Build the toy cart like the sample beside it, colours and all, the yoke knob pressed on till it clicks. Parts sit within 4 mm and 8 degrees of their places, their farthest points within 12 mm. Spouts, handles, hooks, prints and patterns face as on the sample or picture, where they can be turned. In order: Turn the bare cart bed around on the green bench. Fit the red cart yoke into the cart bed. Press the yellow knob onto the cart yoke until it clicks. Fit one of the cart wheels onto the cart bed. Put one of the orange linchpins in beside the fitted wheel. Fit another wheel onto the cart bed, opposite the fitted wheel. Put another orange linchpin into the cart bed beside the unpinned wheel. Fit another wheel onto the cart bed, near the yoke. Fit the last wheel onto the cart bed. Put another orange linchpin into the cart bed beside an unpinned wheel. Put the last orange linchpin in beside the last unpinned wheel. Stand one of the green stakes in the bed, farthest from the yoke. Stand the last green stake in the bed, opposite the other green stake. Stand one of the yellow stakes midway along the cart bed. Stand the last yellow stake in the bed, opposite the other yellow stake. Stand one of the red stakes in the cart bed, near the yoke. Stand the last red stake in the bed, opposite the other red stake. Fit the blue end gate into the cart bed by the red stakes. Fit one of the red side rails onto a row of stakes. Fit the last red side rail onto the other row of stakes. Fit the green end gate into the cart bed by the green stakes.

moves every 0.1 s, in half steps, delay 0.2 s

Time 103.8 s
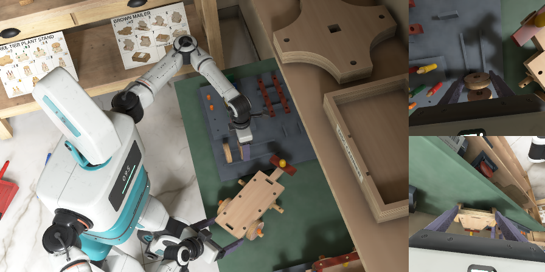C554 R470884424552565555427500568110e402818323 L488887505500600501520501402074e445810565

L509450488500508500500e506482492
R498512498498500502500 L519444477500516500500e521480481
L538448456502520500500e546484460
L555454437502522500500e563484439
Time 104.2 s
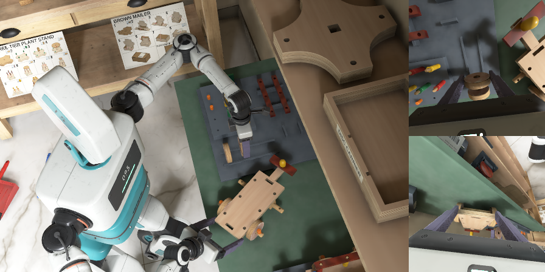C554 R470884424552565555427500568110e402817324 L489879503500600500516500401074e445807565

R500510500 L562460425502524500500e566484429
L564462423500526500500e562482421
L564464421500526500500e554482419
L564464419500524498500e548480412
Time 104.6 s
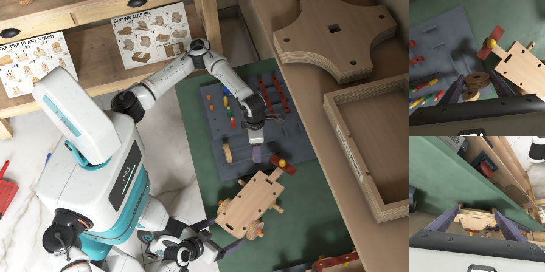C554 R470884424552565555427500568110e401818323 L501868489499600502497502400074e458804552

L560466417500524498500
L558470415500524498500
L556476413502524498500
L554480411502526496500
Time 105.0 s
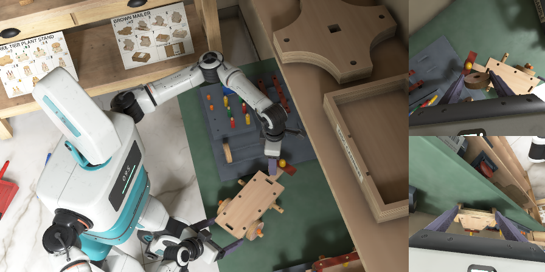C554 R470884424552565555427500568110e401818323 L515860471499600502478502402074e469799532

L551490406500528496500
L541506408500530498500
L520534421500530498500
L501560438500528496500
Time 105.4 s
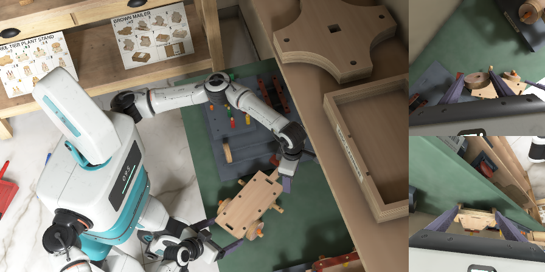C554 R470884424552565555427500568110e401818323 L526857450500600503458503409074e474797506

L482582455500526498500
L470592466500524500500
L475592481500522500500
L484582491500518500500
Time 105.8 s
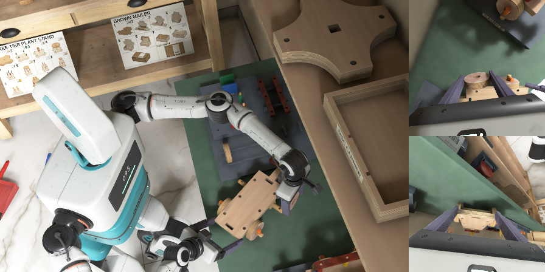C554 R470884424552565555427500568110e401818323 L524871437502600504440504420074e474803492

L494558496
L498534498500502500500
L500518500
L502510500
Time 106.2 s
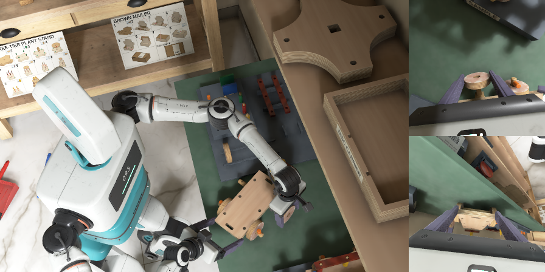C554 R470884424552565555427500568110e401818323 L521887435502600504432505427074e474811492

L502506500
hold
hold
hold
